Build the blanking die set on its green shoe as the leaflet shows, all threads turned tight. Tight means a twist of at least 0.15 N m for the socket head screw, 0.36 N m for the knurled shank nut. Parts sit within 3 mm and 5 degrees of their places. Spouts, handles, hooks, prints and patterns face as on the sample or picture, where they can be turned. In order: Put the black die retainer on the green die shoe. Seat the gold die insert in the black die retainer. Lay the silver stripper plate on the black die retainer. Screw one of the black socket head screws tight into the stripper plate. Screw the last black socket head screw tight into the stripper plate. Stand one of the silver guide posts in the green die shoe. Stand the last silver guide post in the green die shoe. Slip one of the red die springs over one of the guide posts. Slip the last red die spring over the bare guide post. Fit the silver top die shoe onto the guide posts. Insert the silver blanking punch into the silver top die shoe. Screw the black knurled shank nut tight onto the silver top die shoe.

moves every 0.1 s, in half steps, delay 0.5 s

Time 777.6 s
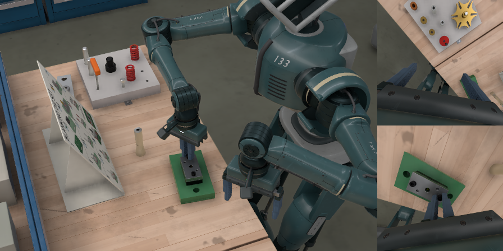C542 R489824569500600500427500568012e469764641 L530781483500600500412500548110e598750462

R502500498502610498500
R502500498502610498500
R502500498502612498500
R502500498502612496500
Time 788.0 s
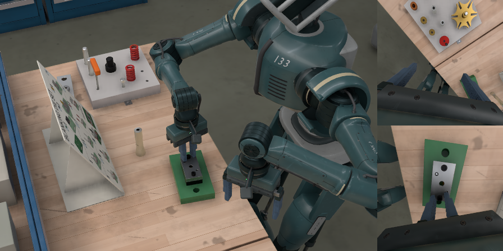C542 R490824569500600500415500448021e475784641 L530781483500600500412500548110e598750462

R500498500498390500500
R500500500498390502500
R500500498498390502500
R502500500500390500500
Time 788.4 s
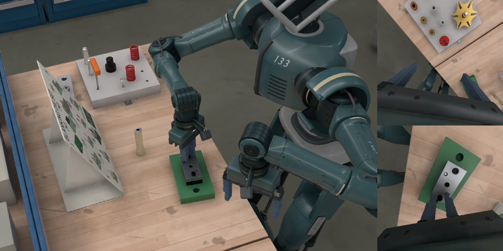C542 R490824569500600500446500416021e474782641 L530781483500600500412500548110e598750462

R500500500498390500500
R500500500498390500500
R500500500498390500500
R500500500498390502500
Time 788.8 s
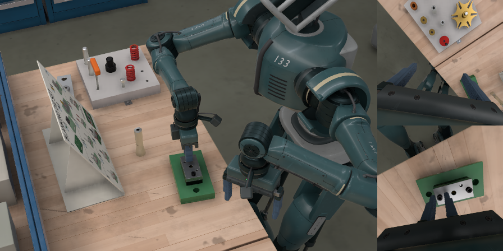C542 R490824569500600500525500403021e472778642 L530781483500600500412500548110e598750462

R500500500498390502500
R500500500500390500500
R500500500500388500500
R500500500498390500500
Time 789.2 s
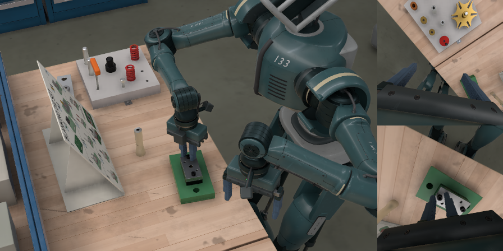C542 R490824569501600500588499452021e471774642 L530781483500600500412500548110e598750462

R500500502498390500500
R500500502498390500500
R500500500498390500500
R500500500498390500500
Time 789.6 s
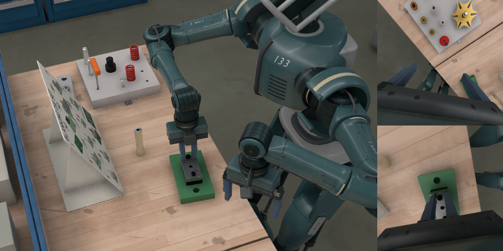C542 R490824569500600500595499531021e470770641 L530781483500600500412500548110e598750462

R500500500498390502500
R500500500498390502500
R500500500500390500500
R500500500500390500500
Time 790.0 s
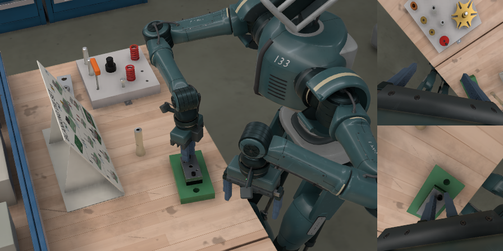C542 R490824569501600500543500590021e470768641 L530781483500600500412500548110e598750462

R500500500498390500500
R500500500498388500500
R500500500498388502500
R500500500498400502500
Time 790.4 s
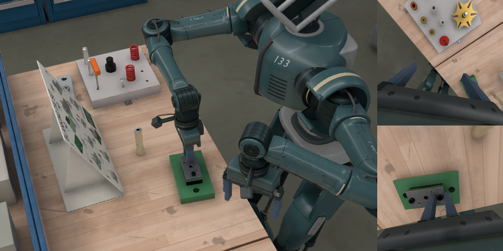C542 R490824569500600499463501593021e469765641 L530781483500600500412500548110e598750462

R500500500500440500500
hold
hold
R500500500500500500479
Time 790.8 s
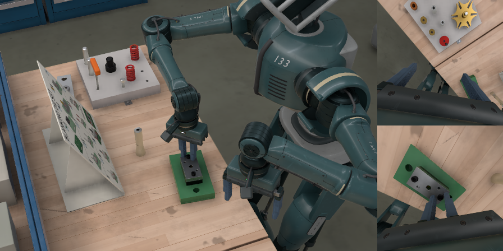C542 R490824569501600500407501536021e469763641 L530781483500600500412500548110e598750462

hold
hold
hold
R502500500500510500500
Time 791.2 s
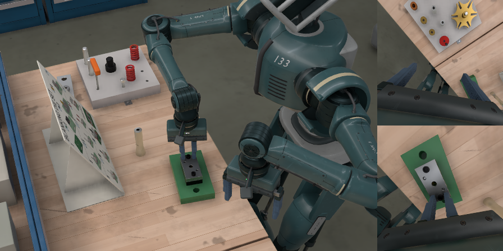C542 R490824569501600500400501500021e469762641 L530781483500600500412500548110e598750462

R502500500500550500500
R502500500502590500500
R502500500502608500500
R500500500502610500500
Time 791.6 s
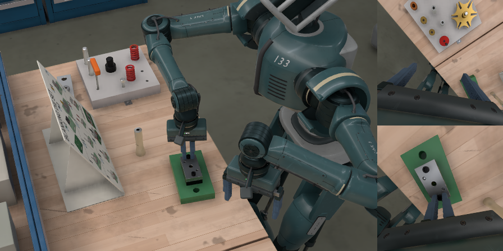C542 R489824569501600500400501500012e469762641 L530781483500600500412500548110e598750462

R500500500502610498500
R500500500502610498500
R500500500502610498500e502504496
R500500500502610498500
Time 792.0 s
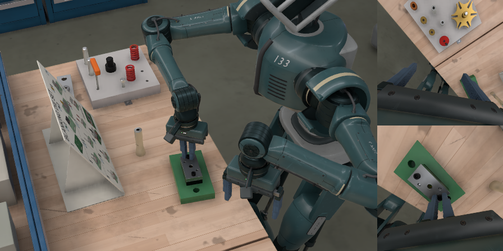C542 R490824569500600500410500543012e469763641 L530781483500600500412500548110e598750462

R500500500502612498500
R500500500502612498500
R500500500502610498500
R500500500502610498500
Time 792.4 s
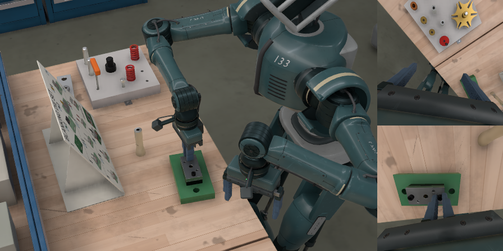C542 R490824569500600499470501595012e469765641 L530781483500600500412500548110e598750462

R500500500502610498500
R500500500502610496500
R500498500502610496500
R502498500502610496500
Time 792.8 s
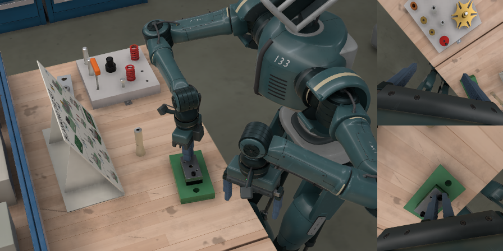C542 R490824569500600499549501587012e469767641 L530781483500600500412500548110e598750462

R502498500502610496500
R502498500502610496500
R502498500502612496500
R502498500502610496500
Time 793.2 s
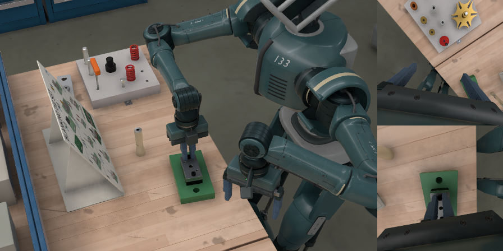C542 R489824569499600499599501514012e470771642 L530781483500600500412500548110e598750462

R502498500500610496500
R502498500500610498500
R502498500500610498500
R502498500500610496500e506516499
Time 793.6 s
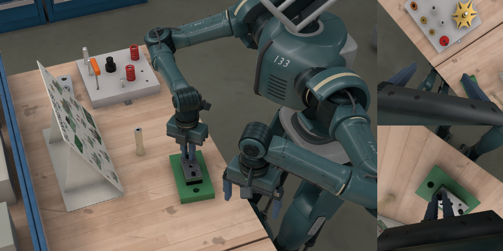C542 R489825569499600500584501446012e471773641 L530781483500600500412500548110e598750462

R502498500500610496500
R502498498500610498500
R502498498500610498500
R502498498500600498500
